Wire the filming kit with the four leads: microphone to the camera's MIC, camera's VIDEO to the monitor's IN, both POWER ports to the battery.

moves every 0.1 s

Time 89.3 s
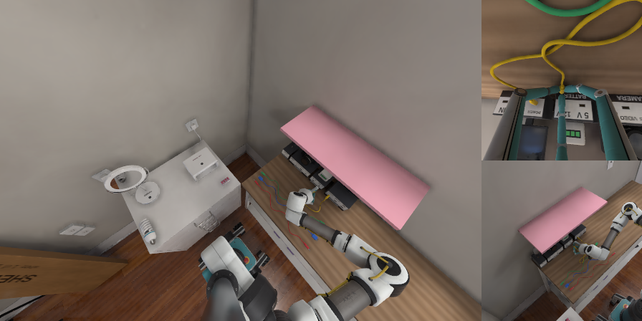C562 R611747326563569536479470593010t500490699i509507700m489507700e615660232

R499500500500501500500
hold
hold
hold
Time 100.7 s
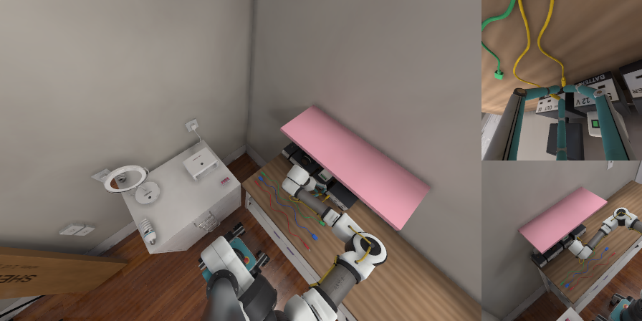C562 R615740322564576491543475587018t500489700i509505700m479512700e606662248

R499517501
R499516501500498500500
R500514501
R504509500
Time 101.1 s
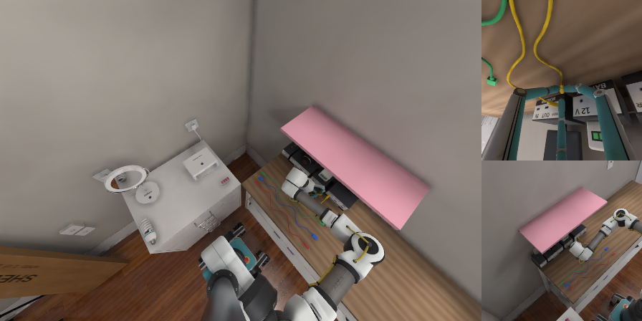C562 R615745323564576493541474588018t500489700i509505700m479512700e606665248

R507505499
R507504499
R504504500
hold
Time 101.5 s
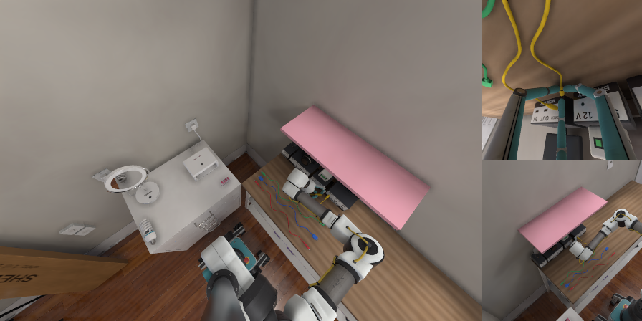C562 R617748323564576493540474588018t500489700i509505700m479512700e606666247

hold
Ri501500500
Ri502500500
Rt500501500i503500500
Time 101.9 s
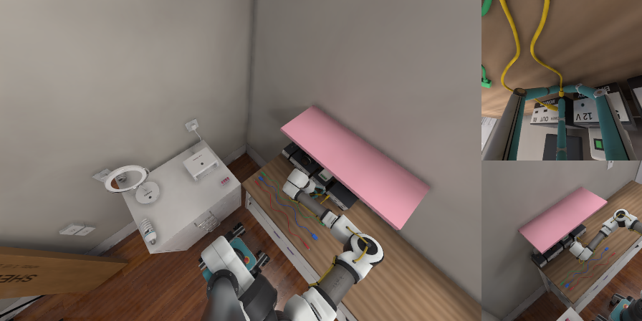C562 R617748323564576493540474588018t500489699i509506699m479512700e606666247

Ri504500500
hold
Ri504499501
R499500500t500499500i504499502
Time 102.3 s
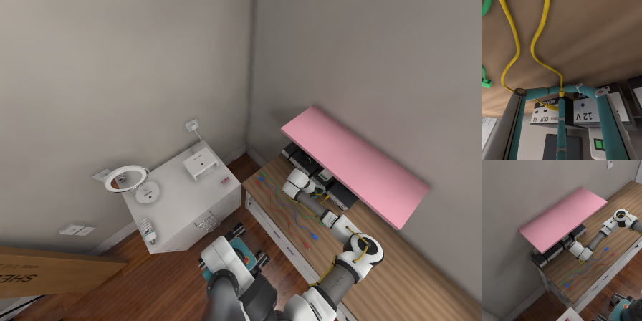C562 R617748323564576493540474588018t500490699i509506699m479512700e606666247

hold
R499501500i500500501
hold
Ri501500501
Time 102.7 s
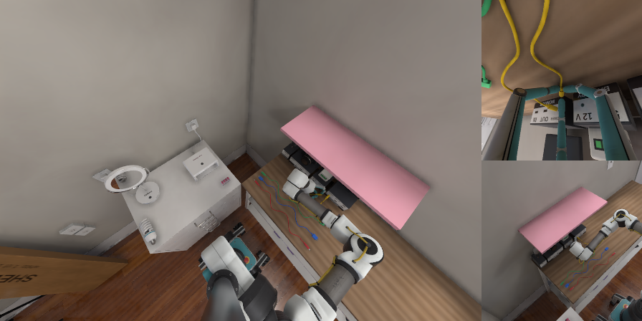C562 R617748323564576493540474588017t500489699i508506699m479512700e606666247

Ri502500501
Ri503500502
Rt500506499i492493496
Rt500508498
Ri493494497
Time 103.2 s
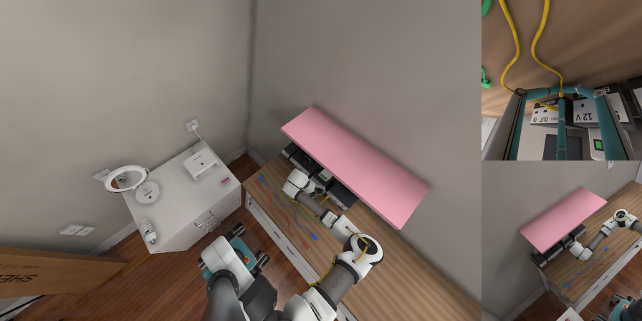C562 R617748323564576493540474588015t500491699i506505699m479512700e606666247

Rt500504499i496494498
Ri497493498
hold
hold
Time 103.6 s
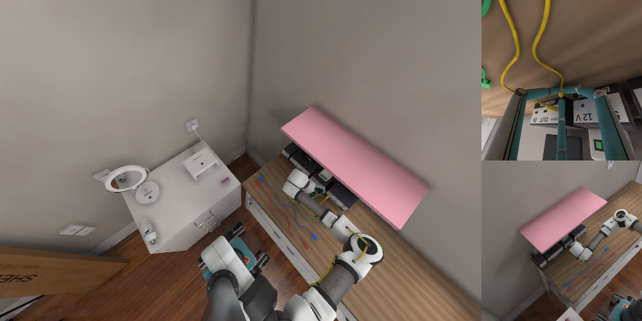C562 R617748323564576493540474588014t500492699i506505699m479512700e606666247

hold
Ri497494498
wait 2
R500497500
R499493499500499500500
R496488496500496500500
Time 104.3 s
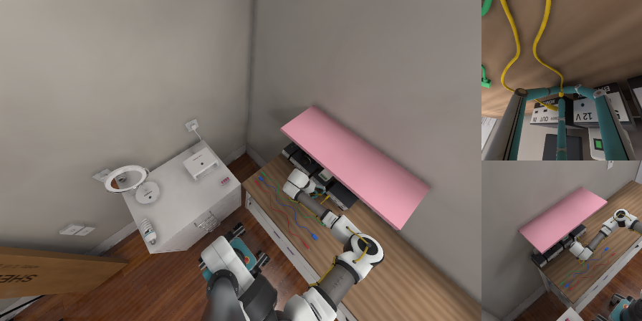C562 R617748323564577493540474588015t500491699i506505699m479512700e606666247

R492482492500491500500
R490478488500486499500
R490475485500482500500e518479471
R492475483500479500500e520477465
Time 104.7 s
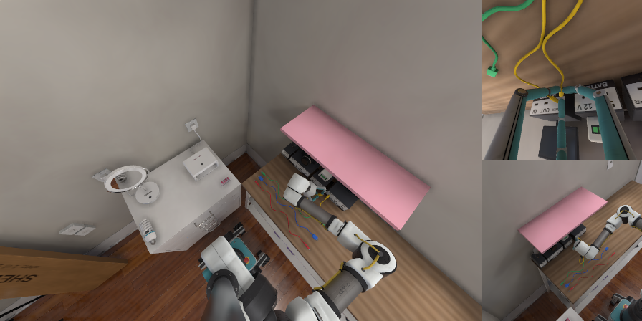C562 R615741320564576504526474593015t500491699i506505699m479512700e610662241

R495474482500478500500e520477461
R498476482500477500500e519480458
R501478483500477500500e518482454
R505479486500477500500e516483452
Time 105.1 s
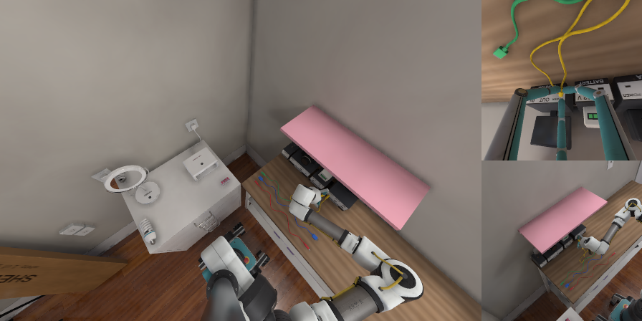C562 R614733315561576520501474596015t500491699i506505699m479512700e616654228

R509481488500478500500e514485451
R515484492500478500500
R520486497500479500500
R525491503500483500500
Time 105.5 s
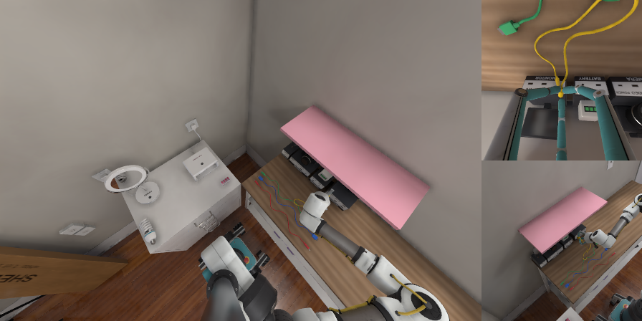C562 R618729314555577533480474594015t500491699i506505699m479512700e621650213

R526495509500487499500
R524500512500492499500
R519502513
R514502510e500500500
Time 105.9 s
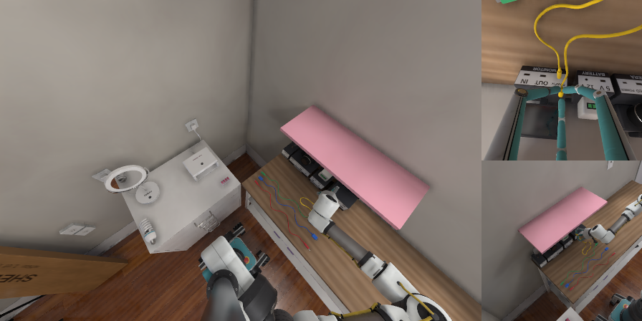C562 R626729318551576539469474592015t500491699i506505699m479512700e621650208

R509501508
R505500505
hold
hold
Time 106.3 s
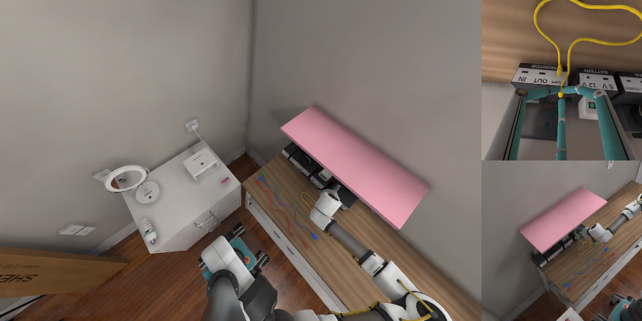C562 R629729320551576539469474591015t500491699i506505699m479512700e621650209

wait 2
R499499500
hold
Rm505497501
hold
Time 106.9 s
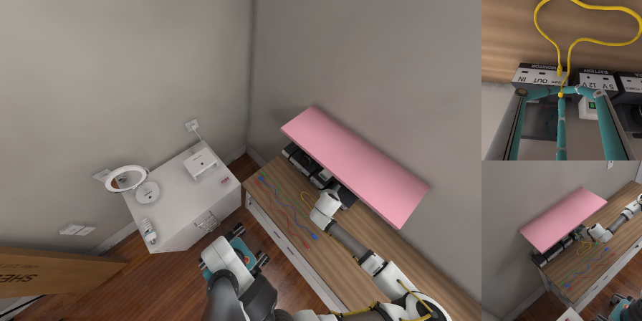C562 R629730320552576539469474591014t500491699i506505699m480511700e621650209

Rm505497500
Rm506497499
hold
hold
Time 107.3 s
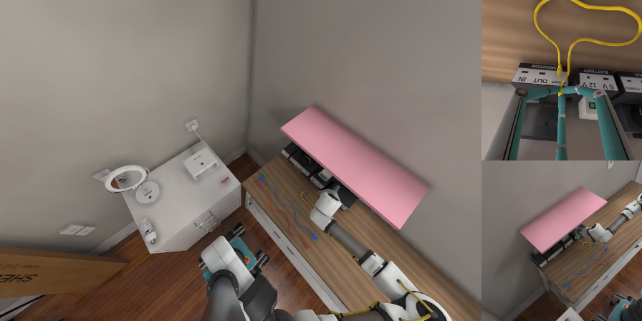C562 R629730320552576539469474591008t500491699i506505699m488507700e621650209

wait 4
R500499501
R501500502
R501502502
R500503502
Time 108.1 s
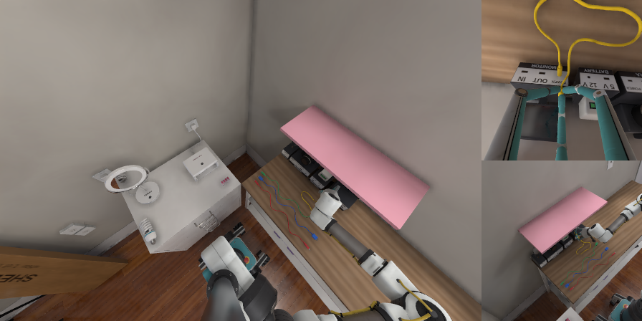C562 R629730320552576539469474591008t500491699i506505699m488507700e621650209

hold
hold
hold
hold
hold
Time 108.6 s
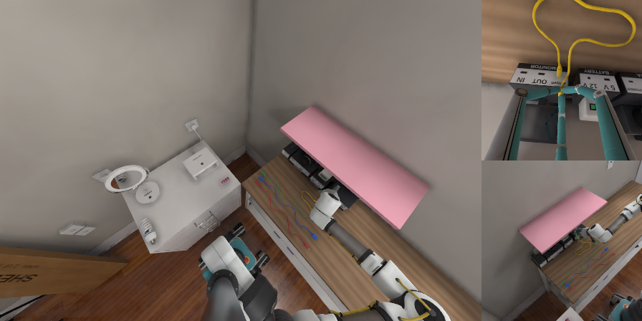C562 R630731321552576539469474591008t500491699i506505699m488507700e621651209

R499501500
R499502500
hold
hold
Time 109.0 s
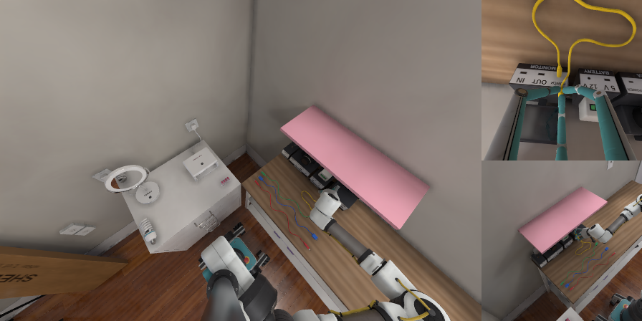C562 R630731321552576539469474591008t500491699i506505699m488507700e621651209

R499503500m501499500
R499504500m502499500
Rm503498500
R499504500m504498500
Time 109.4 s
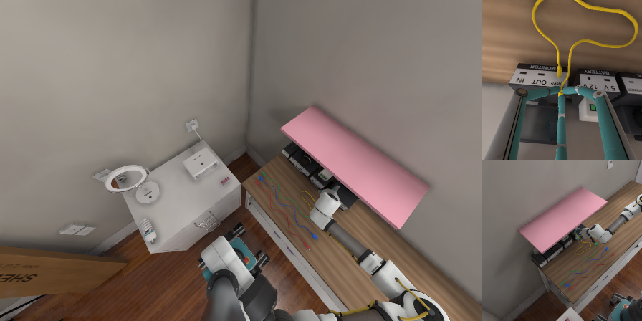C562 R630731321552576540469474591008t500491699i505506698m487507700e622651210

Ri499494499m505497499
Rm506497498
hold
hold
R499505499
R499506499
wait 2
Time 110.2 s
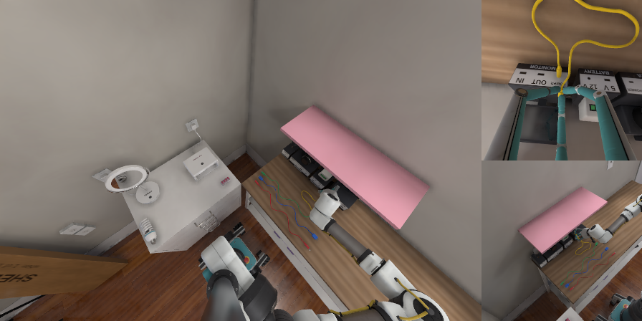C562 R630731321552575540469473591009t500491700i505506698m487507700e622652210

Rt500500501i500499500m505497499
Ri500499500
Ri500499500
Rt500502499
Rt500504499i501498500
Rt500505498i501497500m504498500
hold
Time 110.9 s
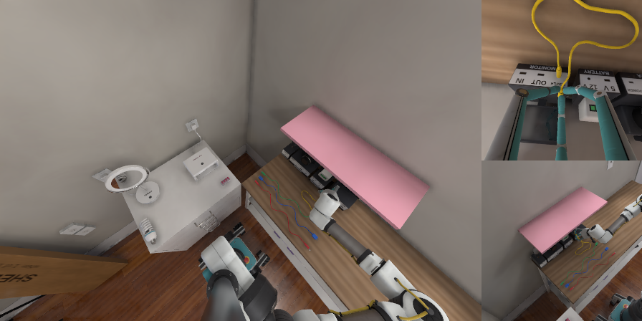C562 R630732321552575540469473591010t500491700i506507699m486507700e622652210

hold
hold
R499503500
R499502500
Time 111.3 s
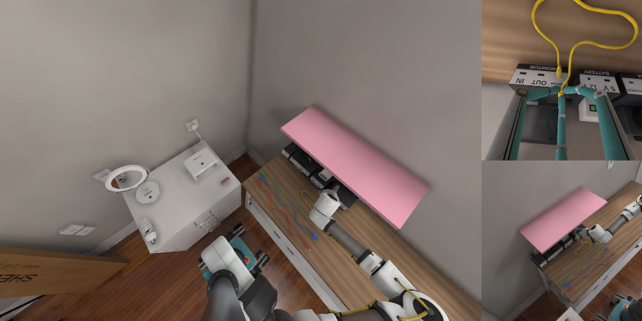C562 R630732321552575540469473591010t500491700i506507699m486508700e622652210

R499501500
hold
hold
Rt500503500i499496501
Rt500505500i499493501
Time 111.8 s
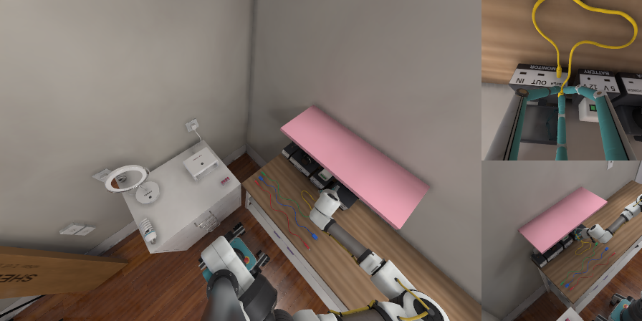C562 R630731321552576540469474591010t500491700i507506699m487508700e622652210

Rt500506499i500491501
Rt500508497i498490499
Rt500509497i495491497
Rt500509497i494494497
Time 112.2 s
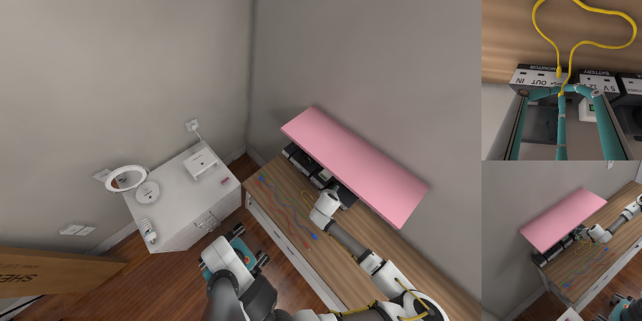C562 R630731321552576540469474591010t500492700i509503702m487508700e622652210

hold
hold
hold
Rt500496499i502505499
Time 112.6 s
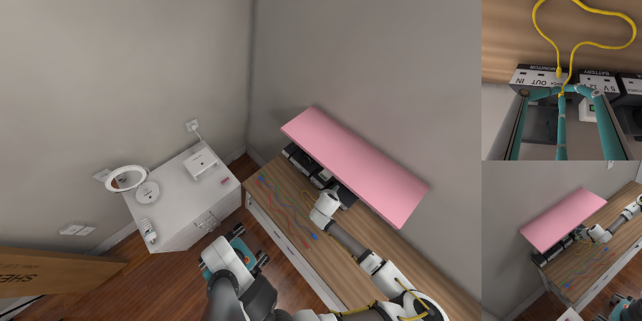C562 R630731321552576540469474591010t500493700i509504702m486509701e621652210

Rt500497499i502506499
Rt500497499i501507499
Rt500496500i500501498
Rt500498501i499497499
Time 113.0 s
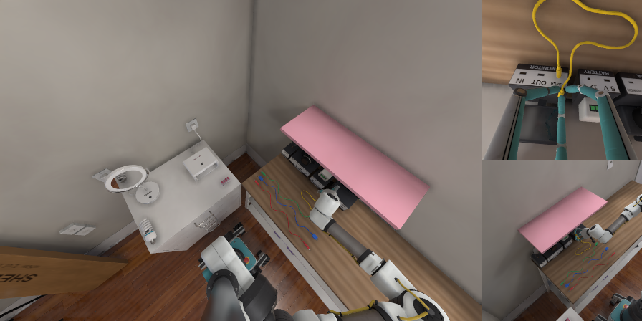C562 R630731321552576540469474591015t500490699i511510701m486508701e621652210

Ri499496499
Ri499497500
hold
hold
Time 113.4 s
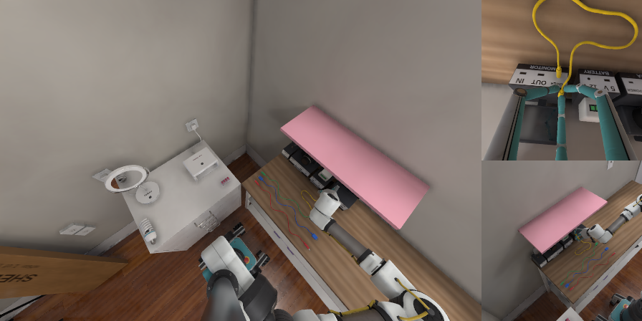C562 R630731321552576540469474591014t500488700i510506700m486508701e621652210

Rm508497498
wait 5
Ri499498499
hold
hold
R499500500i498498500m505498499
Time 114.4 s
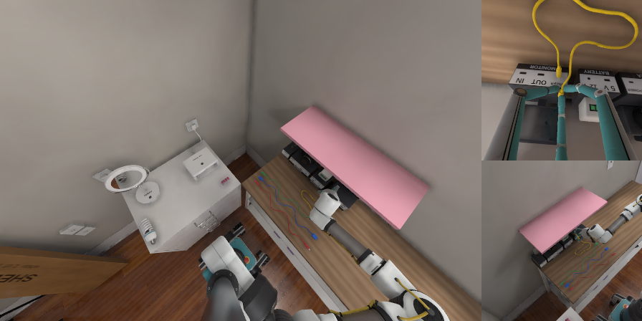C562 R630731321552576540469474591013t500488700i510505699m486508701e621652210

R499499501i498499500
hold
hold
hold
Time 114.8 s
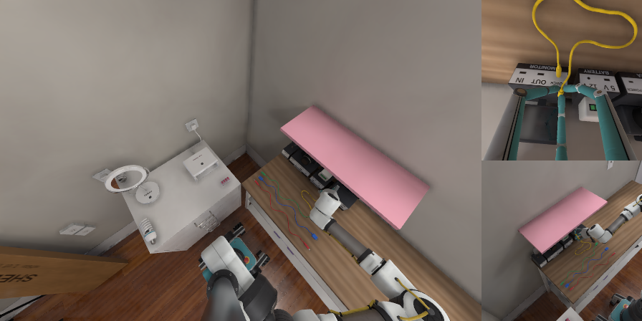C562 R630731321552576539469474591012t500488700i509505700m487507701e621651210

R498499500i498500499
R498498501
hold
hold
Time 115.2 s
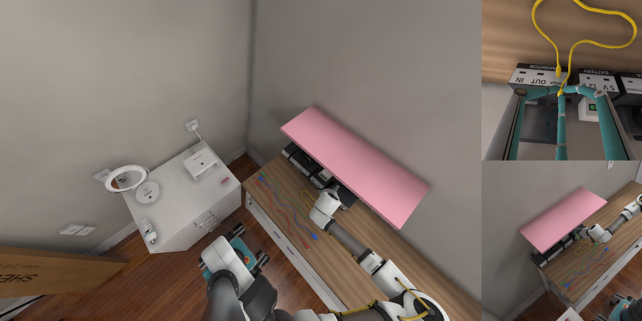C562 R629731321552576539469474591011t500488700i508505699m488507700e621651210

Ri501500500m503499499
Rm503499499
Rm504498499
hold
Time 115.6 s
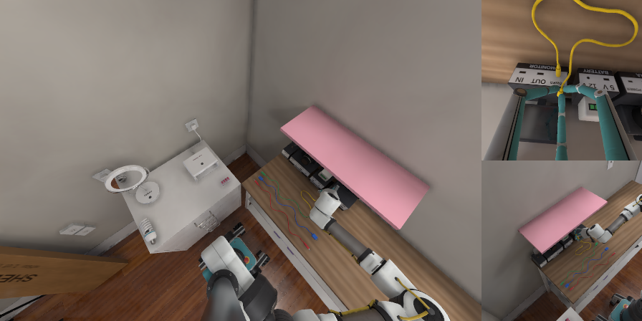C562 R629731321552576539469474591011t500488700i509506699m489506700e621651210

hold
R499499500m504498499
hold
hold
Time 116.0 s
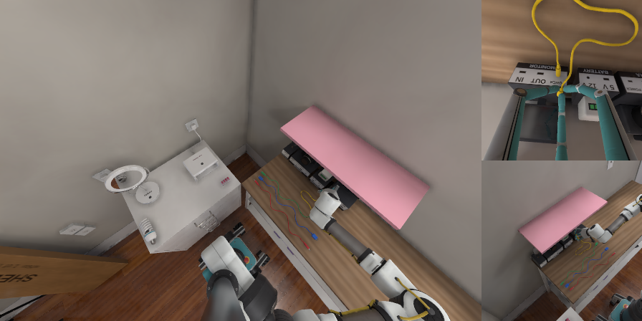C562 R629731321552576539469474591010t500488700i509506699m490506700e621651210

Rm504498499
hold
Rm504498499
R499500500500502500500t500501500
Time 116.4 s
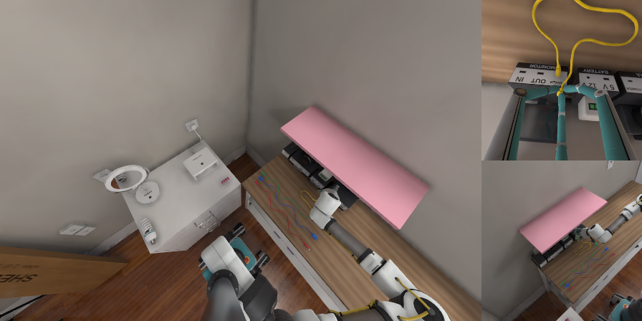C562 R630731321552576539469474591010t500488700i509506699m491505700e621651210

R498501501500507500500m504498499
R498502501500511500500t500502500
hold
hold
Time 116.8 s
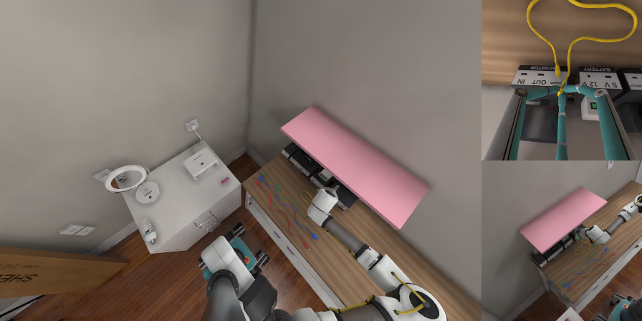C562 R630731321555576535477473594009t500489700i509506699m491506700e621652213

hold
hold
R498502500503501495500t500500499
R497503499505501490500t500499500
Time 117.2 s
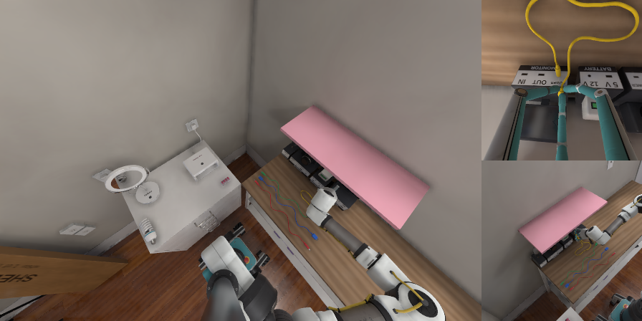C562 R630731321557574535478473594009t500489700i509506699m491506700e621652214

R497503499506500490500m504497499
Rt500499500
Rm503498499
hold
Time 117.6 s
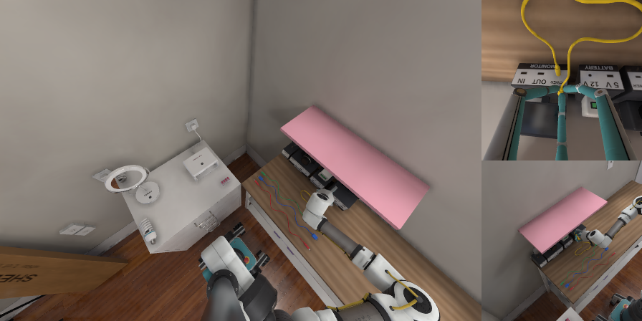C562 R630731321562568538476470592010t500488700i509506699m491506700e621655214

Rt500501500
hold
R499499500t500504499i498499500
Rt500505499
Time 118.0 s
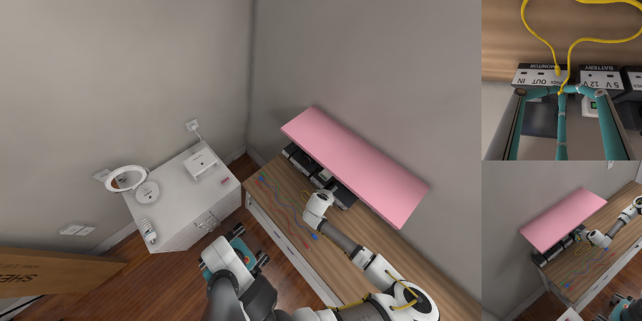C562 R630731321562568538476470592009t500489700i509505699m491506700e621655214

Rt500505499
Rt500505499i498498500
Rt500505499i498497500
Ri498496500
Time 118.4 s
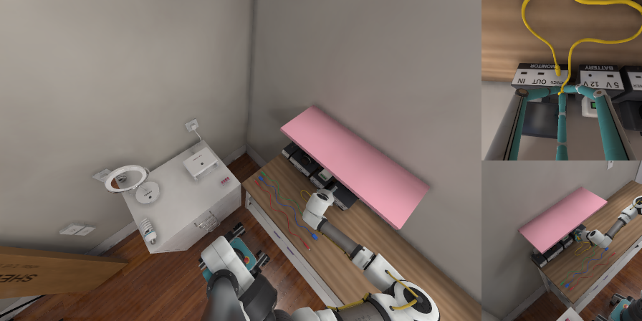C562 R629731321562568538476470592007t500491700i509506700m491506700e621655214

Rt500505498
Ri497494499
hold
hold
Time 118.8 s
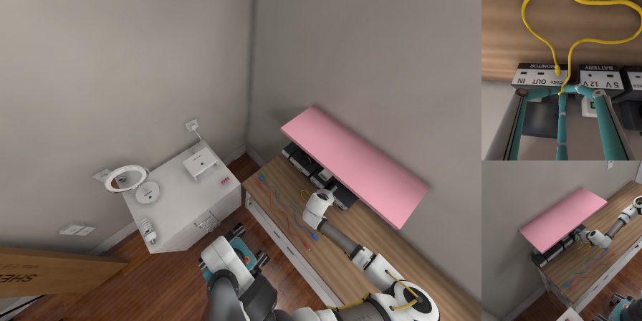C562 R629731321562568538476470592007t500492699i509505701m492506700e621655214

Rt500496500i503501499
Rt500497500
Rt500497499
Rt500499500
Rt500501500
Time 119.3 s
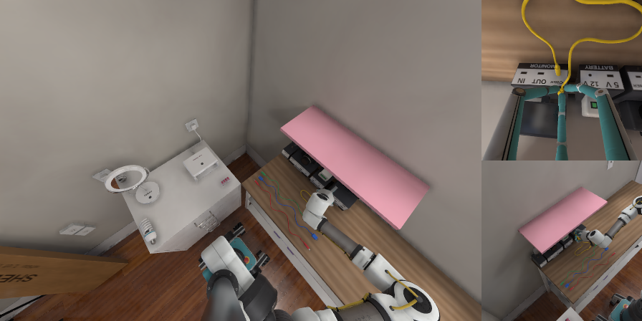C562 R630731321562568538476470592010t500489699i512506700m492505700e621655214

Rm503498499
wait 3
R499500499506500499500
R499501498511500498500
R499502497511500499500
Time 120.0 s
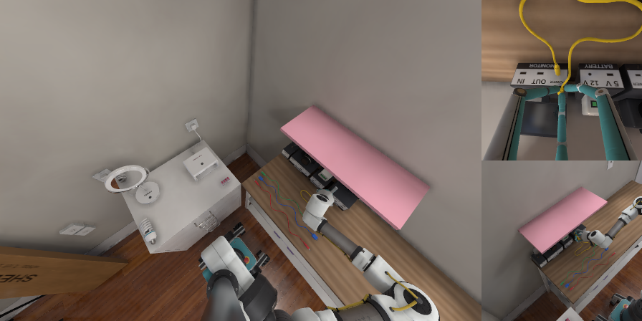C562 R630731321563566541476466591010t500489699i512506700m492505699e621657212

hold
Rt500500501
hold
hold
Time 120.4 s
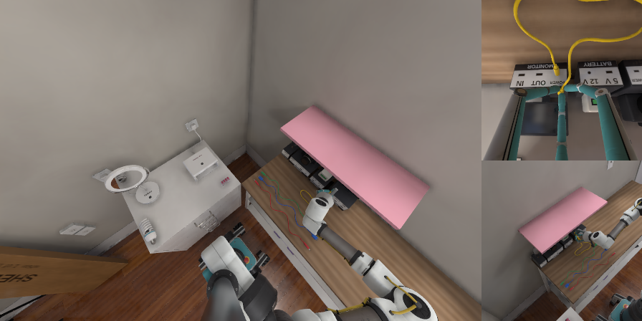C562 R630731321563563545475461589010t500489700i512506700m492505699e621659210

Rt500500499
hold
R498499501
R498498501499500501500
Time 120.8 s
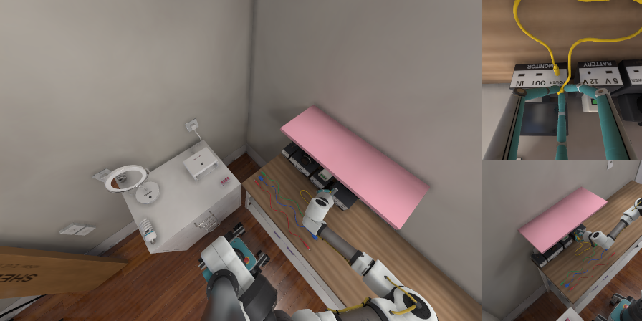C562 R630731321563563546475461589010t500489699i512506700m492505699e621659210

hold
hold
R499498500
hold
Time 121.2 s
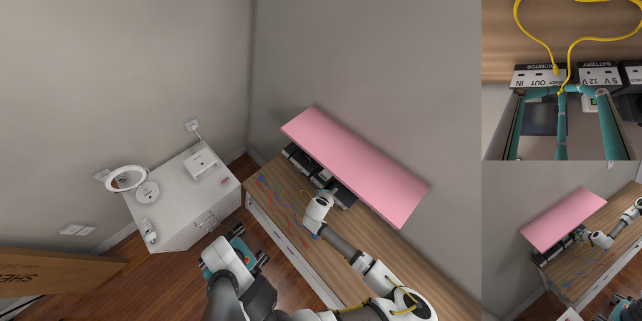C562 R629731321563564545476461589010t500489699i512506700m492505699e621659210

R499499500
Rt500503500i498499499
Ri496498499
Rt500503501i496498500m503498499
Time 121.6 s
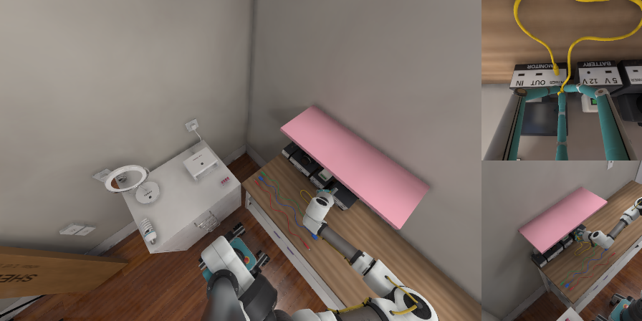C562 R629731321563564545476461589008t500490699i510506699m492505699e621659210

hold
Rt500503500
Ri496498500
Rt500504498i496497499
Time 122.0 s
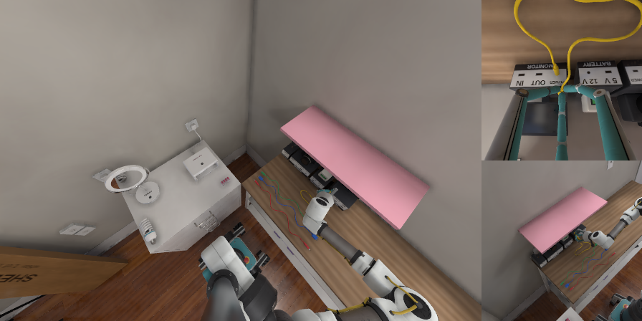C562 R629731321563564545476461589006t500491700i509506700m493505699e621659210

Rt500503498
hold
hold
hold
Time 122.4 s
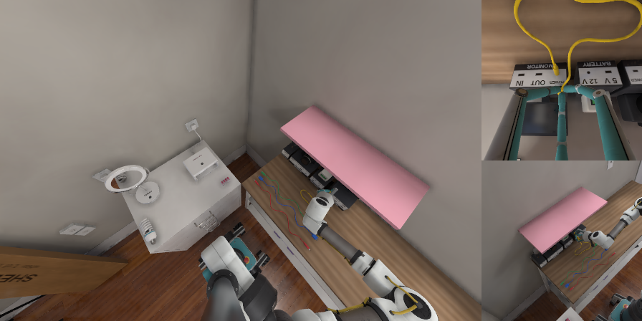C562 R629731321563564545476461589006t500491699i508506700m493505699e621659210

Rt500500501i499498498m497502499
hold
Ri499497498
Rt500502499i498496499m497502501
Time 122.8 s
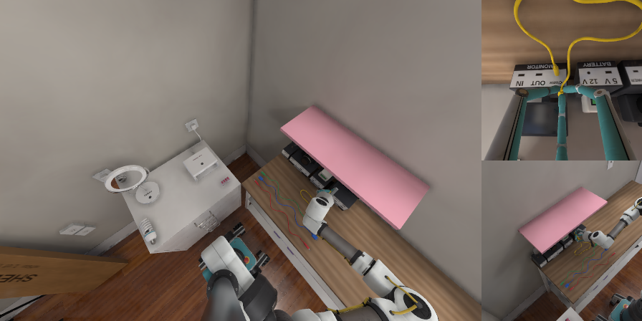C562 R629731321563564545476461589009t500490701i508505699m490506698e621659210

Ri498495500m499501501
Ri499496501
hold
hold
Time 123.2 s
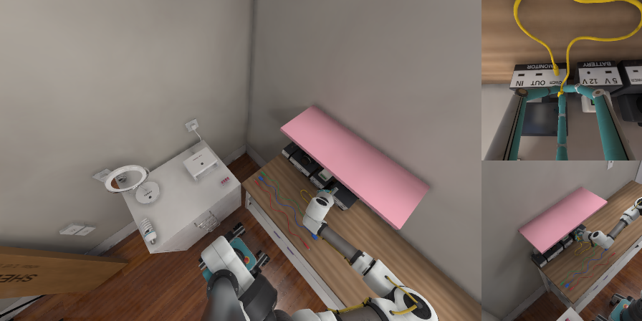C562 R629731321563564545476461589010t500490700i509504701m489507699e621659210

hold
R496497499i499501499
R493496497t500503498i499502499
R489494495499499500500t500504498
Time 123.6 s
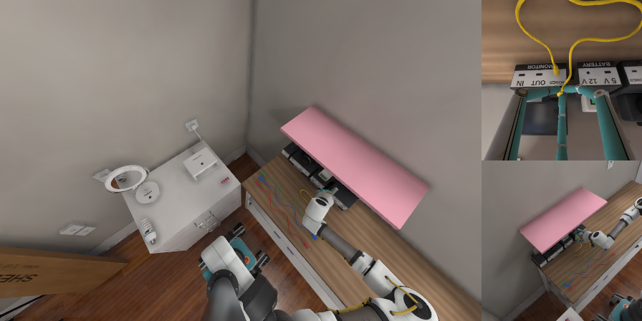C562 R628730321563564545476461589009t500492699i509507700m489507699e621659210

R485494494498499501500i499499498
R480496493497498501500i498496498
R476498493496497502500t500501501i498493498
R473502495495496502500
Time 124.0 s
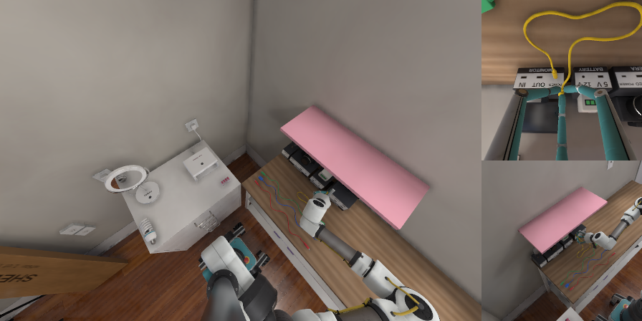C562 R622730318560566544474464589009t500491700i509505699m489507699e621658210

R473505497495496502500e499496507
R474509501494495503500
R477513504494495503500
R481517507493495503500
